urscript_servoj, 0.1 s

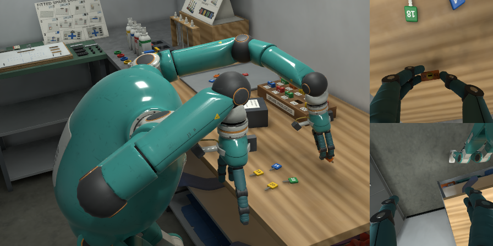R joints 127 146 -68 128 122 -115 -72, 202 -464 254, 0 0 -100, 0 100 0, 126, tips 0 -75 146, 12 74 147, -12 74 147. L joints 126 26 -92 69 -84 77 156, 580 -62 71, 17 2 -99, 7 100 3, 31, tips 0 25 146, 12 -21 146, -12 -26 147. Torso joints 387. Base. Camera 25 -1228 818, 10 89 -45, 99 -15 -8
servoj([2.2143, 2.5399, -1.1851, 2.2422, 2.1246, -2.0125, -1.2610]) # right
rq_move(0) # right
set_thumb([0.000, -0.075, 0.146]) # right
set_index([0.012, 0.074, 0.147]) # right
set_middle([-0.012, 0.074, 0.147]) # right
servoj([2.2012, 0.4499, -1.5988, 1.2049, -1.4599, 1.3428, 2.7195]) # left
rq_move(193) # left
set_thumb([0.000, 0.025, 0.146]) # left
set_index([0.012, -0.021, 0.146]) # left
set_middle([-0.012, -0.026, 0.147]) # left
set_torso([0.387])
set_base([0.000, 0.000, 0.0000])

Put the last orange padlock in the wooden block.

servoj([2.2115, 0.4544, -1.6024, 1.2216, -1.4711, 1.3420, 2.7387]) # left
rq_move(222) # left
set_thumb([0.000, 0.021, 0.145]) # left
set_index([0.012, -0.022, 0.146]) # left
set_middle([-0.012, -0.020, 0.146]) # left
